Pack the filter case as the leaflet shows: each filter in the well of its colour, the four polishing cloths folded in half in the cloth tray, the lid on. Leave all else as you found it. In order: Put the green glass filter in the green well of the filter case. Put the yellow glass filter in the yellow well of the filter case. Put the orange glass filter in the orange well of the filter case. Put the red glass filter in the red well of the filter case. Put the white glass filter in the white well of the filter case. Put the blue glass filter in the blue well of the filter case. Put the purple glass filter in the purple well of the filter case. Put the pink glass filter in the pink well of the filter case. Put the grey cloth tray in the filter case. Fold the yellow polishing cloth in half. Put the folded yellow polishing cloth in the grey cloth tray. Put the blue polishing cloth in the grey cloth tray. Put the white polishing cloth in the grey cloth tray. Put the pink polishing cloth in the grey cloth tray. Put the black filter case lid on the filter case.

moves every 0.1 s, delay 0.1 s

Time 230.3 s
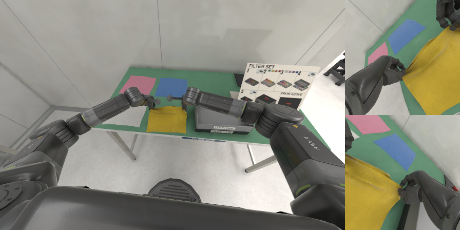C553 R516639371500600498502502600000t522549619i522565624m505538620r490543556l478542551e581578302 L463640370500600498481498402000t521438619i523427625m506452621r490457556l478458551e396592296 E506552

R505503534 L503500532
R504503533 L503500532
R504503532 L503500532
R504505528 L502504526
R504507521 L502507519
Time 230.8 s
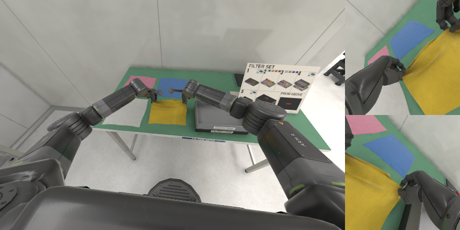C553 R517641387500600498502502600000t522549619i522565624m505538620r490543556l478542551e571578305 L465640386500600498481498402000t521438619i523427625m506452621r490457556l478458551e406591304 E506552

R503510511 L501511509
R502512503 L500513502
R501513498 L499516497
R502513496 L500516495
R501513496 L500516495
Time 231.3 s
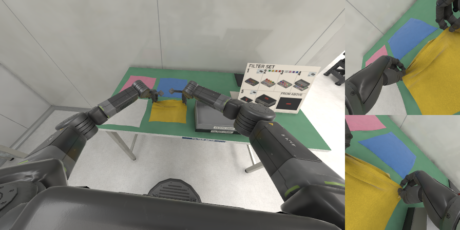C553 R518648391500600498502502600000t522549619i522565624m505538620r490543556l478542551e565580306 L465647389500600498481498402000t521438619i523427625m506452621r490457556l478458551e410592305 E506552

R501512496e498504499 L499515495
R501511496e498503499 L499514496
R501508497 L500511496
R501505498 L500505497
hold
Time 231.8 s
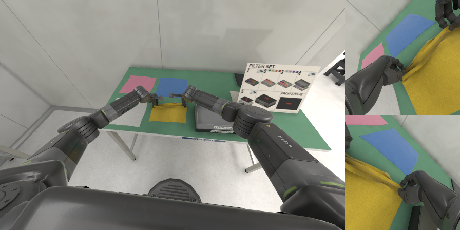C553 R517653390500600499502501600000t522549619i522565624m505538620r490543556l478542551e564582305 L465653388500600499481499402000t521438619i523427625m506452621r490457556l478458551e411596303 E506552

R502499499
L500500499
hold
R502499499t496507497i500495499m500501500r500500501l500500501 Lt497494497i499508499m500499500r500500501
R502500499t494487504i501507502m502521506r500500503l501499503 L500501499t495518505i500499500m501483504r500501502l501502502
Rt493463506i501520502m502542507r500498508l501498507 L500502499t494543507i500488500m501468505r500501505l500501504
R501500500t494455505i501523501m501543504r500498505l500498505 L501501500t494555505i500484500m500465504r500502505l500502505
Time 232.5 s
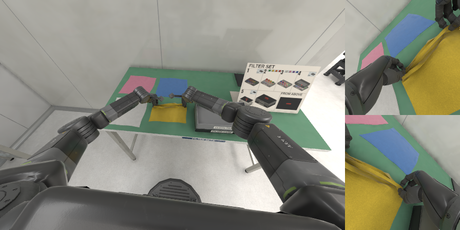C553 R518654390500600499502501600000t521549619i523566624m505542621r490542557l478541552e564583305 L465654388500600499481499402000t521440619i523426625m506449621r490457557l478459551e411596303 E506552

R500499501t496463501m500529500r500499502 L502499502t497544500i500485500m500473500
R500499501t499484499i500508499m499523497r500500502l500500502 L501500502t498532497i500491500m500479499r500500502l500500502
R500499501t500496500m499517498 L501500502t499521496i500498500m500493499r500500502l501500502
R501499501t500501500m499513498r500500502 L501499502t499514497i500502500m500501500r500500502
R501498501m500507499r500500502l500500501 L501498502t499507499r500500502l500500502
